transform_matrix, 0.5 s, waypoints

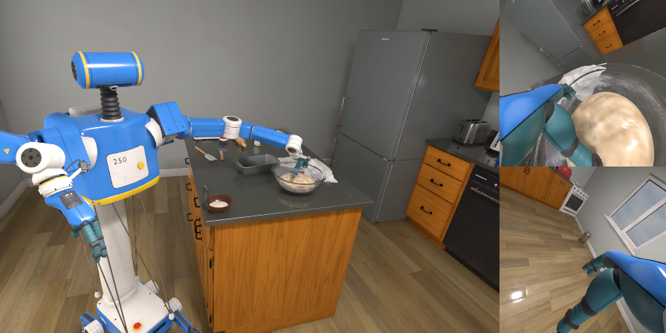R 462 -330 299, 0 0 -100, 100 0 0, 96, tips 15 -12 123, 21 106 124, 4 106 125. L 496 761 99, 0 0 -100, 9 -100 0, 96, tips 15 36 106, 21 -130 107, 4 -131 109. Base. Camera 1081 -566 780, -52 75 -42, 81 59 6
right matrix: 0.001 1.000 -0.002 0.462 1.000 -0.001 0.000 -0.330 0.000 -0.002 -1.000 0.299; gripper: 0.096; thumb: 0.015 -0.012 0.123; index: 0.021 0.106 0.124; middle: 0.004 0.106 0.125
left matrix: 0.996 0.094 -0.002 0.496 0.094 -0.996 -0.002 0.761 -0.002 0.002 -1.000 0.099; gripper: 0.096; thumb: 0.015 0.036 0.106; index: 0.021 -0.130 0.107; middle: 0.004 -0.131 0.109
base: 0.000 0.000 0.000

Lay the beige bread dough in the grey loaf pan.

left matrix: 0.996 0.094 0.005 0.496 0.094 -0.996 -0.003 0.761 0.004 0.003 -1.000 0.045; index: 0.021 -0.130 0.108; middle: 0.004 -0.130 0.109
